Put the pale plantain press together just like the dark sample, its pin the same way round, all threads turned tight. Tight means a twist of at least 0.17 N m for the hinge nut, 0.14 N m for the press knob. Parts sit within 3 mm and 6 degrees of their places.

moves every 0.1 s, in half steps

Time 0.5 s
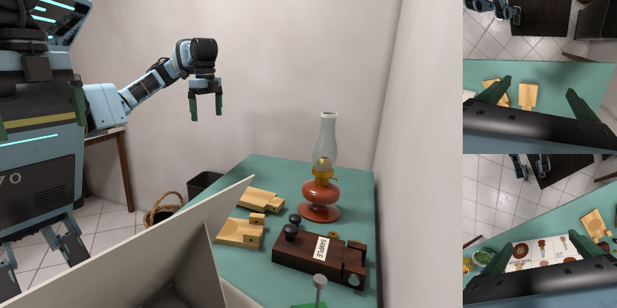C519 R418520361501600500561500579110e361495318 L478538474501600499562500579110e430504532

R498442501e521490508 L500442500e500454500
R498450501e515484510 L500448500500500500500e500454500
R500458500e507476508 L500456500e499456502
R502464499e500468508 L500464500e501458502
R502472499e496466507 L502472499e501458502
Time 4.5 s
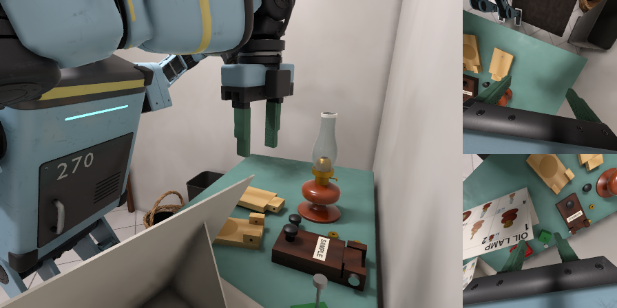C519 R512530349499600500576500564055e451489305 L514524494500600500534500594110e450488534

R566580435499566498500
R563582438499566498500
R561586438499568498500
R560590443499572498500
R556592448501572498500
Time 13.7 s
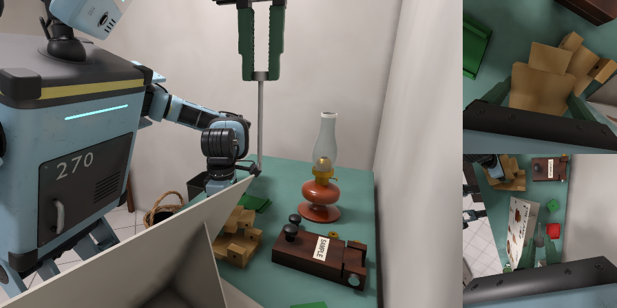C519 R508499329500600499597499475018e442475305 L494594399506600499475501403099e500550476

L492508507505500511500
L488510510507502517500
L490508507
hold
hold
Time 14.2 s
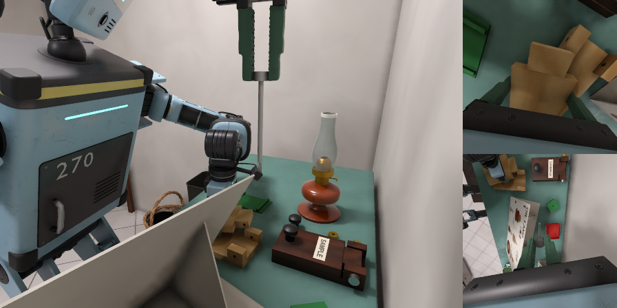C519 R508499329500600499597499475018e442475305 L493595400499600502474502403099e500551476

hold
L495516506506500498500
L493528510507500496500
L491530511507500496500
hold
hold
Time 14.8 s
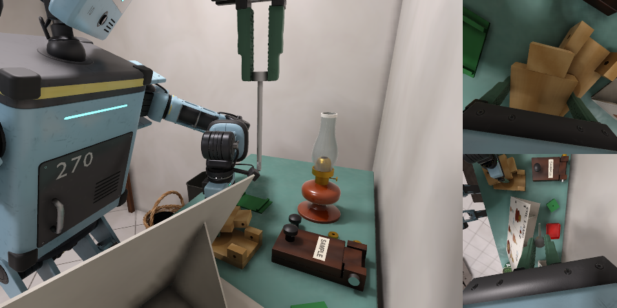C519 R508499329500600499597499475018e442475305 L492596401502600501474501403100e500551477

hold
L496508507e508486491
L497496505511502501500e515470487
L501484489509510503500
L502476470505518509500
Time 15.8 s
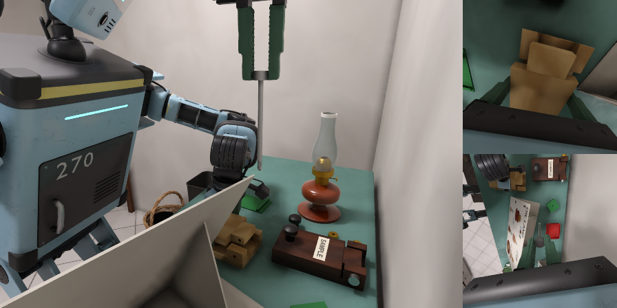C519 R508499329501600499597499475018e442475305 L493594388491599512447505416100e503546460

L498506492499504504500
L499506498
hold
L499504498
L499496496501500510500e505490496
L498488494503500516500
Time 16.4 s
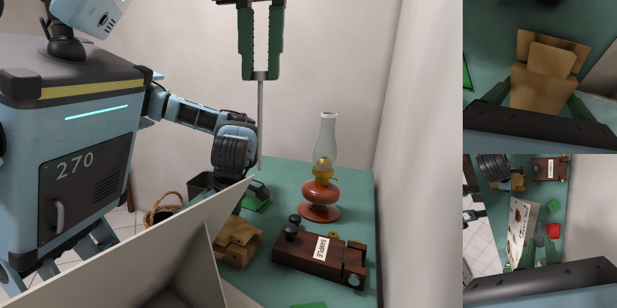C519 R508499329501600499597499475018e442475305 L493594387488599512446503416100e504545459

L501486496
L500492500501498502500
hold
hold
L500498500
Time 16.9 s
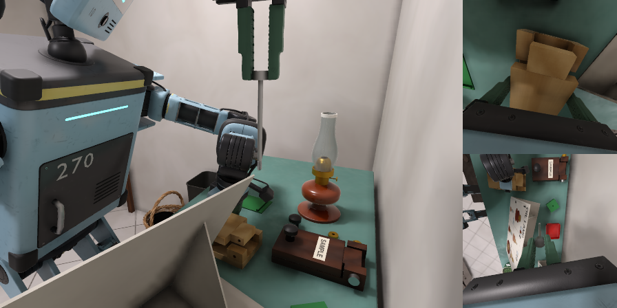C519 R508499329501600499597499475018e442475305 L493593387484598512446502416100e504544458

L499496502500498500500
Le501492504
hold
hold
hold
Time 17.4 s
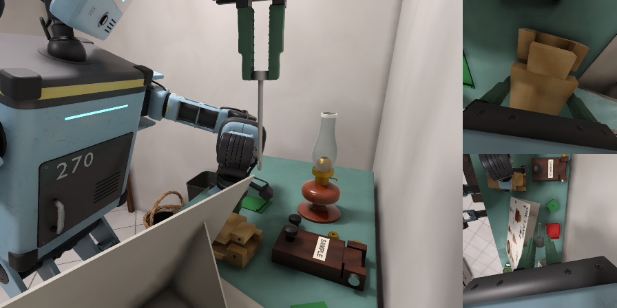C519 R508499329501600499597499475018e442475305 L492592388484598512447502415100e504543459

L500500500
hold
L500502500
L500506500
L500510500
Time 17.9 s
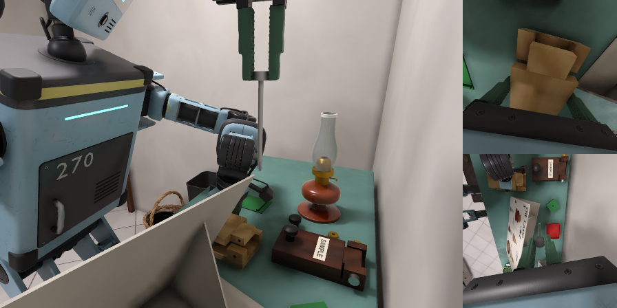C519 R509499329501600499597499475018e442475305 L492594388484598512447502415100e504544459

L500510500
L500510500
L500510500
L500510500
L500510500
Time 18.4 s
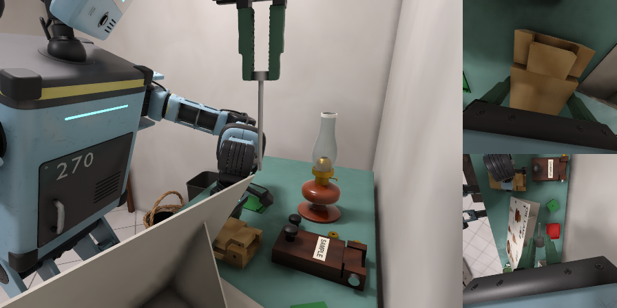C519 R509499329501600499597499475018e442475305 L493597387484598512447502415100e504545459

L500510500
L500506500
L500504500
L500506500
L500498500
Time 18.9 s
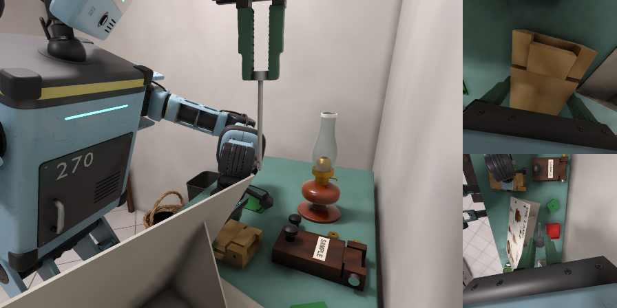C519 R508499329501600499597499475018e442475305 L493598387483598511447501415100e503546459

hold
hold
hold
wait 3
L498500499
L497500497499500502500
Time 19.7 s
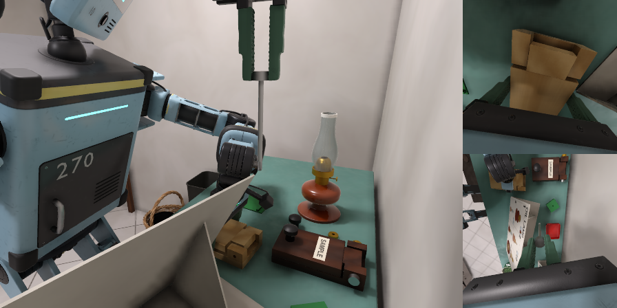C519 R509499329501600499597499475018e442475305 L492598387483598512447501415100e503546459

L498502499
L500504500
L500506500
L500508500
L500498500
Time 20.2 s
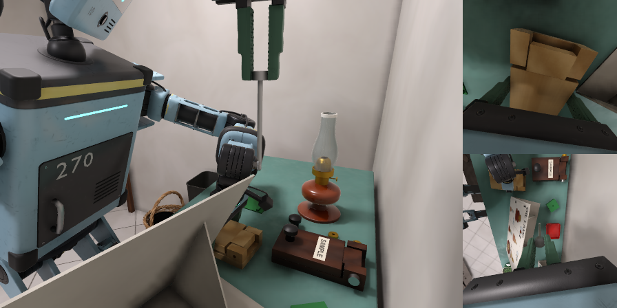C519 R508499329501600499597499475018e442475305 L492598387484598513447502415100e503546458

hold
hold
hold
hold
hold
L500500500500500500510
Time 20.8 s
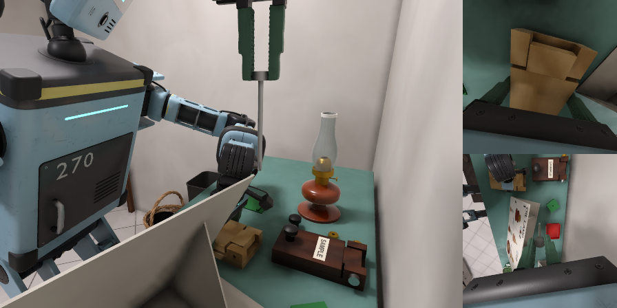C519 R508499329501600499597499475018e442475305 L492598387483598512447501415100e503546459

hold
hold
hold
L500504500499500498500
L500512500496500495500
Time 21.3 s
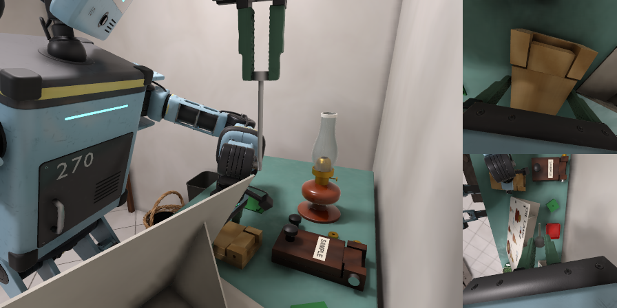C519 R509499329501600499597499475018e442475305 L492599387484598511447501415110e503547459

L500518500493500492500
L500518500493502490500
L502516499493502490500
L500510500
hold
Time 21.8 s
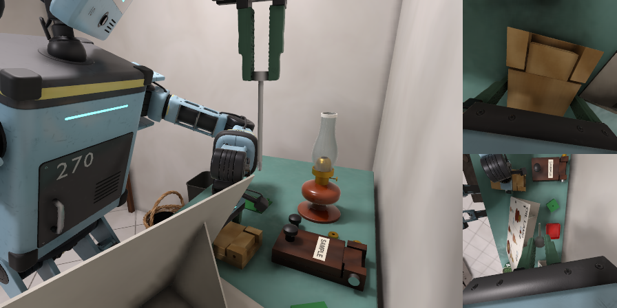C519 R508499329500600499597499475018e442475305 L492602387491599506446500416110e503548461

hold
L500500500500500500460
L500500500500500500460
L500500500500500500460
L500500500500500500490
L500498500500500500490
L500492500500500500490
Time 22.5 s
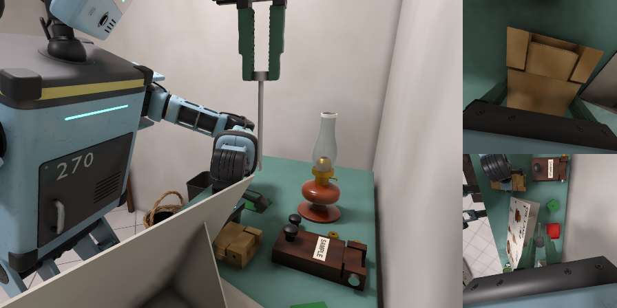C519 R509499329500600499597499475018e442475305 L492602387491599506446500416100e502548462

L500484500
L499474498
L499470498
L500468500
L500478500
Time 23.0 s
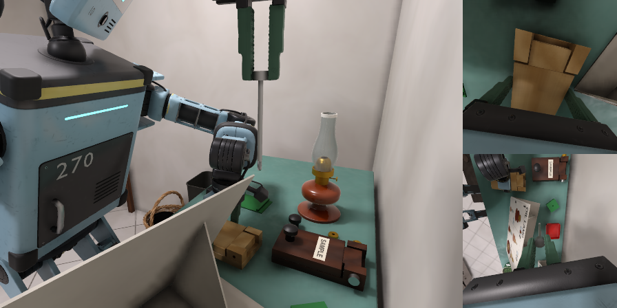C519 R508499329501600499597499475018e442475305 L492596387491599506446500416100e503546461

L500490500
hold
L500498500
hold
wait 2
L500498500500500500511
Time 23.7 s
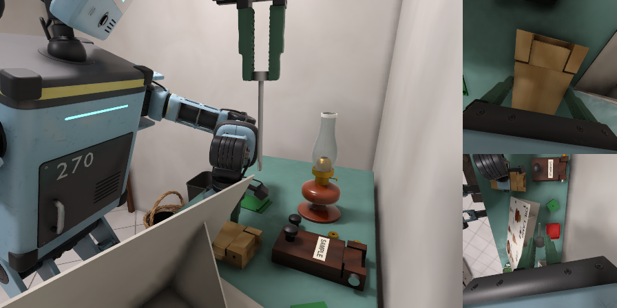C519 R509499329500600499597499475018e442475305 L492595387491599506446500416101e504545461

hold
hold
hold
L501504502
L500512500
L500518500
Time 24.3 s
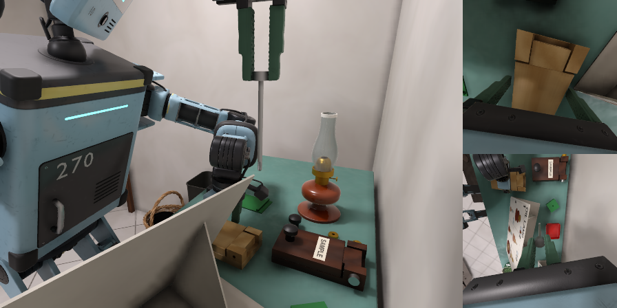C519 R509499329501600499597499475018e442475305 L493596387491599506447500416110e503546461

L500524500
L500526500
L499524498
L499518498
L500508500501500502500
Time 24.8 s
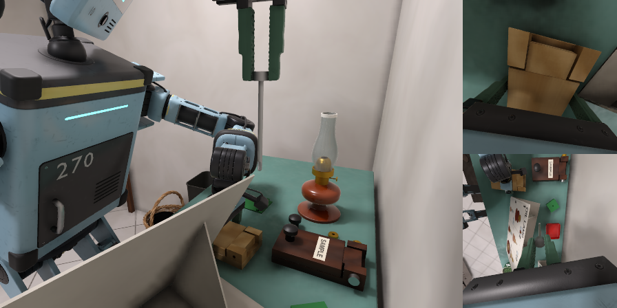C519 R509499329500600499597499475018e442475305 L492602387491599506446500416110e502548461

hold
hold
L500500500500500500460
L500500500500500500460
L500500500500500500460
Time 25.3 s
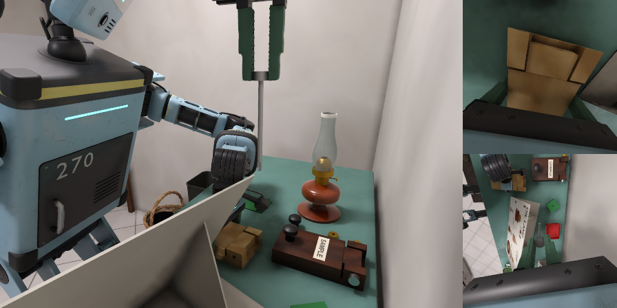C519 R508499329501600499597499475018e442475305 L492602387490599506447500416100e502549461

L500500500500500500490
L500500500500500500490
L500494500500500500490
L500486500
L500474500
L500468500
L500466500
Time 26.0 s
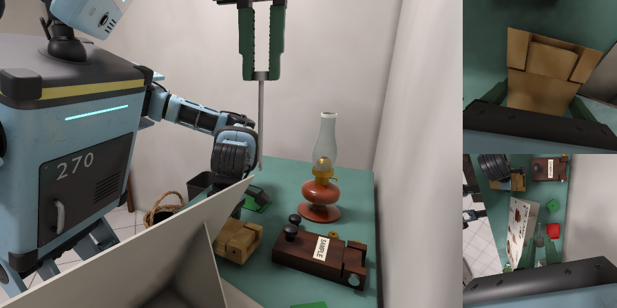C519 R509499329500600499597499475018e442475305 L493598387490599506446500416100e503547461

L499472498
L500482500
L500492500500500500500
hold
hold
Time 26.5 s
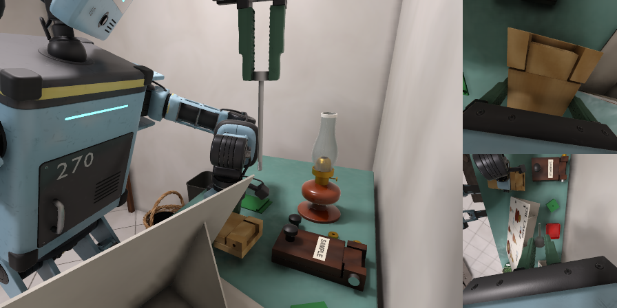C519 R509499329500600499597499475018e442475305 L493595387491599506447500415100e504545461

L499482546
L500470585
L501476568
L499490525
L498496501
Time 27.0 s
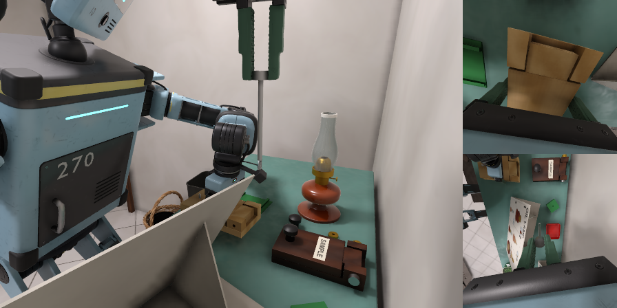C519 R509499330500600499597499475018e442475305 L493591399491599506447500415100e503543473

hold
B499500499
B494504493
B485510482
B474517468
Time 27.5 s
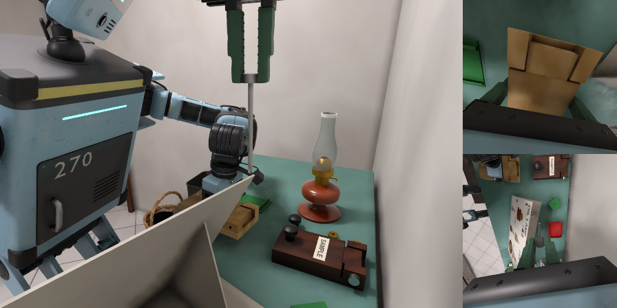C519 R504500328500600500596500471018e438475307 L490591398491599507444500417100e503543473

B464524456
B456529446
L497496505 B451533439
B448535436
B448535436
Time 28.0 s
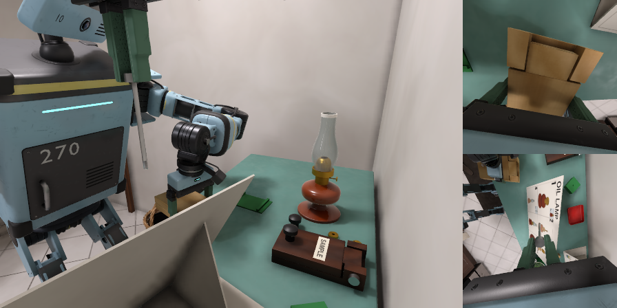C519 R467499332500600499587499451018e400475323 L469591403492599508427500432100e498543472

B450534438
B455531443
B462526452
B470520463
B480513475
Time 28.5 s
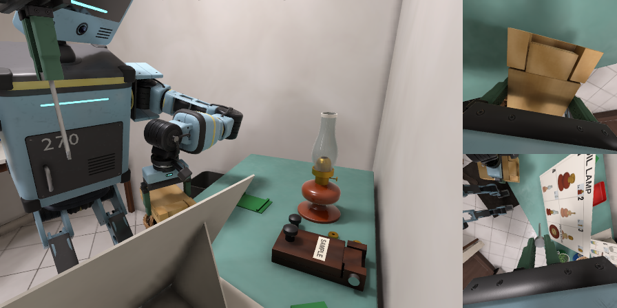C519 R438499341500600499577499436018e369475346 L453591411494599509416500446100e494543473

B491506488
hold
hold
hold
hold
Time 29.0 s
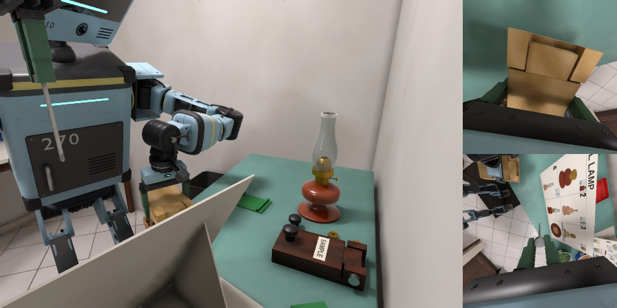C519 R436500341500600499576500435018e366475348 L452591410494599510415500447100e494543473

hold
hold
hold
R502532508511504482500 L523486485483500491500
R504562520523508464500 L545470470465500479500
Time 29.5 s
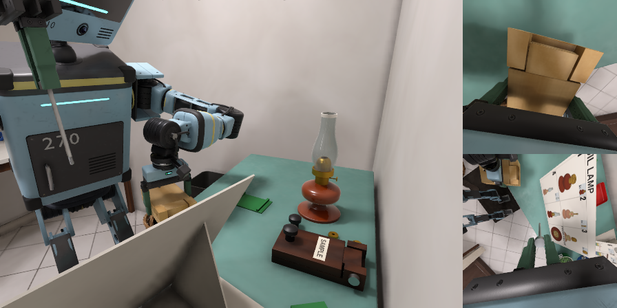C519 R437504342509600504575496434018e363476345 L456589409499600500415500447100e494543474

R502582527534510452500 L561456459457500473500
R503590530542512446500e387594421 L571446456454500472500
R503600532549512440500e381612429 L581442451449500467500
R502604537552512437500e380628448 L585438448441500463500
R500600535551510439500 L573448449436500460500e506494557
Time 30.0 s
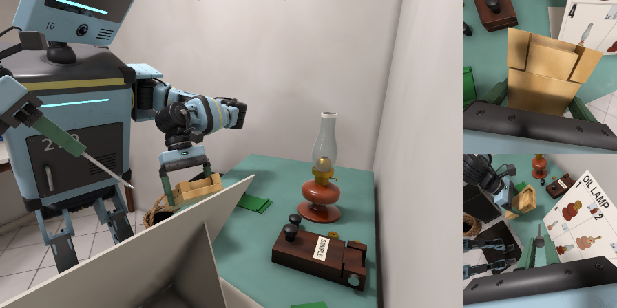C519 R438530351558573536562489423018e334503326 L476575396529584454415500447100e498538487

R497588532548508444500 L549468452437500462500e500510548
R496584528544506452500 L528490460444500464500
R496570522538506460500e448596507 L512500469452500470500
R497558518532504466500e464586513 L500506477457500475500
R496552516528502469500 L494510479460500476500
